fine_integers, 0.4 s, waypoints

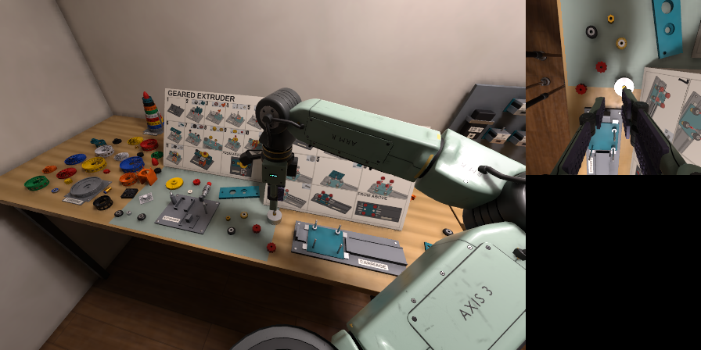R 603 80 118, 0 0 -100, 100 5 0, 25. Base. Camera 238 20 522, 73 18 -65, 24 -97 0
60307,7984,11779,21666,22701,-6,2485,0,0,0

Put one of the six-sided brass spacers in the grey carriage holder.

59450,19077,10337,21368,23098,-2,2486,-4,14,0
